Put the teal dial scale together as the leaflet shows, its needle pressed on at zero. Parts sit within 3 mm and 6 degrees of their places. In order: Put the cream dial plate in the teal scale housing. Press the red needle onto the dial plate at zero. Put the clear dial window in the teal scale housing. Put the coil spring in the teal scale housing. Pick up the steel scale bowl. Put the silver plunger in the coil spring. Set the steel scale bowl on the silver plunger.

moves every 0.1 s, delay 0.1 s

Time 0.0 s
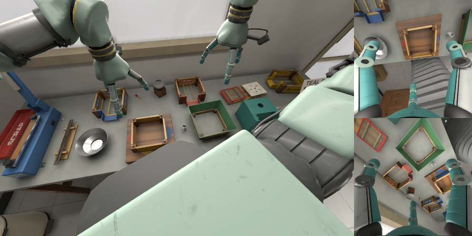C556 R541573358500600500414500449142t500418647i571541647m429541647e600506319 L451583328500600500586500551142t500582647i571459647m429459647e399533282

R500498498 L500499498
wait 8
R499499499 Lt500499500i499501500m501500500
R499501503501500502500 Lt500495500i496503500m504503500
R499504510501501505500 Li496502500m504503500
R499508521502502510500 Lt500495500i496502500m504502500
R500513532503503514500 Lt500496500i496502500m504502500
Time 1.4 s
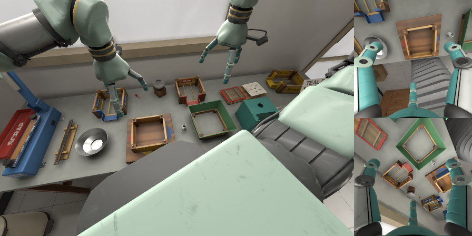C556 R541574360497600500414498449142t500418647i571541647m429541647e600507319 L451583328500600500586500551138t500577647i567462647m433462647e399533282

R502518543505504518500 Lt500497500i496502500m504502500
R505523551506506521500 Lt500498500i496502500m504502500
R510527556508508522500 Lt500497500i496502500m504502500
R516530558509510522500 Li496502500m504502500
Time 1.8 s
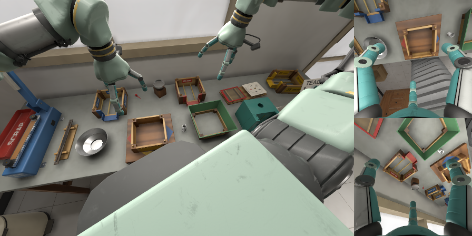C556 R541580374478597505414483453142t500418647i571541647m429541647e604517321 L451583328500600500586500551128t500573647i562464647m438464647e399533282

R523533557510511521500 Lt500497500i497502500m503502500
R529534555511512520500 Lt500497500i497502500m503502500
R536536551512514519500 Lt500497500i496502500m504502500
R541538546513515517500 Lt500497500i496502500m504502500
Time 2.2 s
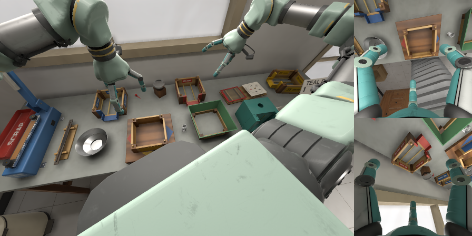C556 R547591392457589518414467460142t500418647i571541647m429541647e609532322 L451583328500600500586500551119t500569647i558467647m442467647e398533282

R546539541514517516500 Lt500497500i496502500m504502500
R549540536514518514500 Lt500497500i496502500m504502500
R551540530514519512500 Lt500496500i496502500m504502500
R552539525514519511500 Lt500496500i496502500m504502500
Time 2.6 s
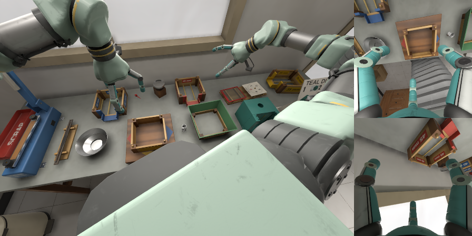C556 R561604407448576539415457470142t500418647i571541647m429541647e614546318 L451582328500600500586500551109t500565647i553469647m447469647e398533282

R552537519514520509500 Lt500496500i496503500m504502500
R552534514514520508500e509525484 Lt500496500i496503500m504503500
R549530508514521506500e510528481 Lt500496500i496503500m504503500
R545528503514521505500e509530480 Lt500496500i496502500m504503500
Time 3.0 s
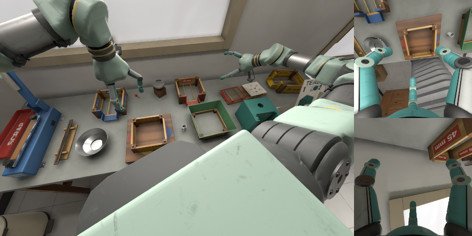C556 R577616415451563560415451481142t500418647i571541647m429541647e617555313 L451583328500600500586500551098t500560647i548472647m452472647e398533282

R539523499515521503500 Lt500496500i496502500m504502500
R532518497515521502500 Lt500496500i496502500m504502500
R522510495515521502500 Lt500496500i496502500m504502500
R514503496515522502500 Lt500497500i496502500m504502500
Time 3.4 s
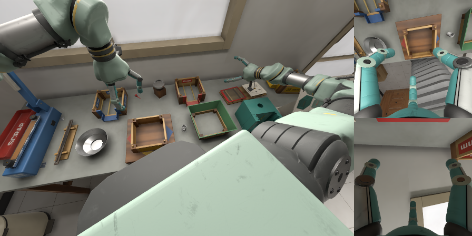C556 R590624416465551579414450493142t500418647i571541647m429541647e620565306 L451583328500600500586500551088t500555647i544475647m456475647e398534282

R506495496513522504500 Lt500496500i496503500m504502500
R501490497511523505500e497484511 Lt500496500i496503500m504503500
R500488498508523507500e496491510 Lt500495500i496503500m504503500
R502489499504524508500e495498510 Lt500495500i495502500m504503500
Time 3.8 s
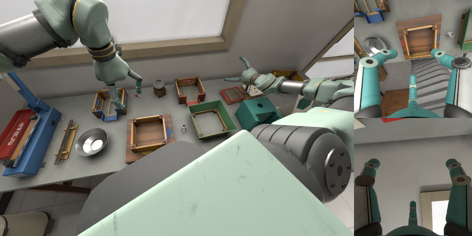C556 R593623416483538591416446507142t500418647i571541647m429541647e621562306 L451583328500600500586500551078t500550647i539478647m461477647e398534282

R507492499500524509500e495499509 Lt500495500i495502500m505502500
R511495498497524509500 Lt500495500i495502500m505502500
R515499497495524509500e492493515 Lt500495500i495503500m505502500
R517501497494524509500e492494514 Lt500495500i495503500m505503500
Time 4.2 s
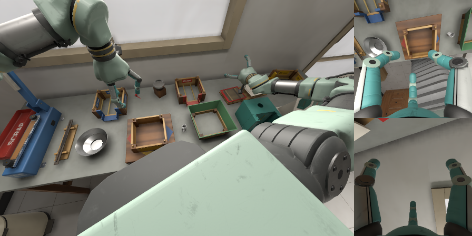C556 R596621417504537593426438527142t500418647i571541647m429541647e620561308 L451583328500600500586500551065t500544647i534480647m466480647e398533282

R521503497493524508500e493502511 Lt500495500i495503500m505503500
R523505496492524508500e494511507 Lt500495500i495503500m505503500
R525507494491524507500 Lt500494500i495503500m505503500
R525509493490524506500 Lt500494500i495503500m505503500
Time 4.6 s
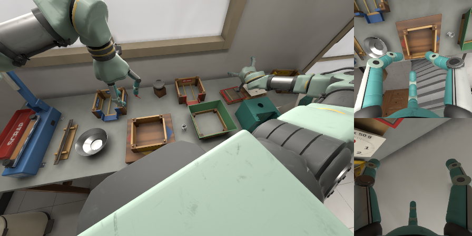C556 R603623416524544586442435549142t500418647i571541647m429541647e618560311 L451582328500600500586500551052t500537647i528484647m472483647e398533282

R525510493489524505500 Lt500494500i495503500m505503500
R524509493489523505500 Lt500494500i495503500m505503500
R524509493488523504500 Lt500494500i495503500m505503500
R523507493488523504500 Lt500494500i495503500m505503500
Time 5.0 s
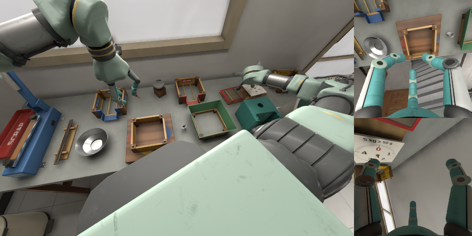C556 R611627414542555572461439569142t500418647i571541647m429541647e616568312 L451582328500600500586500551038t500529647i522487647m478487647e398533282

R522506492488523503500 Lt500494500i495503500m505503500
R521504492488523502500 Lt500494500i495503500m505503500
R518501491487523501500 Lt500494500i495503500m505503500
R516498490486523501500 Lt500494500i495503500m505503500
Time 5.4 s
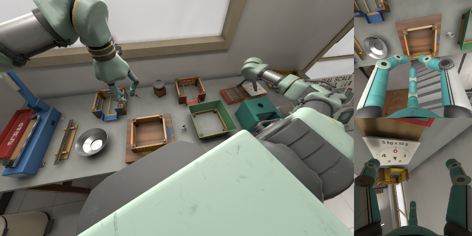C556 R619630412556565551483449584142t500418647i571541647m429541647e611577315 L451582328500600500586500551024t500522647i516490647m484490647e398533282

R512495490487521501500 Lt500494500i495503500m505503500
R509494491488518501500 Lt500494500i495503500m505503500
R505493492491513500500 Lt500494500i495503500m505503500
R503494494493509500500 Lt500494499i495503499m505503499
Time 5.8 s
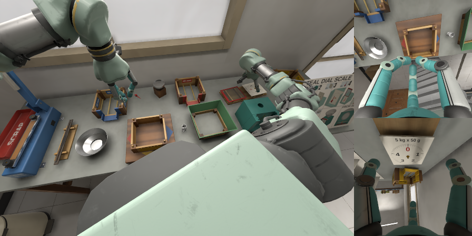C556 R623629409564572528503461592142t500418647i571541647m429541647e602583322 L451582328500600500586500551010t500514647i510494647m489493647e398533282

R502495495496506500500 Lt500494499i494504499m505504499
R501497496498503500500 Lt500495500m505503500
Lt500496501m504502500
Lt500498500m503501499
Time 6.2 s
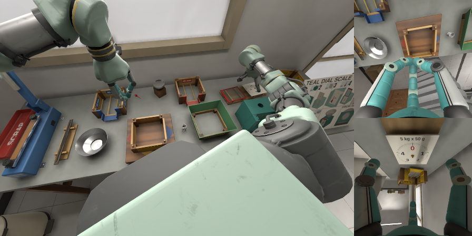C556 R624629408565573520509466594142t500418647i571541647m429541647e598584326 L451582328500600500586500551000t500509647i507496648m493496648e398533282

Lt500495497i492504496m507504496
Lt500495497m508504496
hold
Lm507504496
R499496497 L499498497
R499495496
L499497497
Li493504496
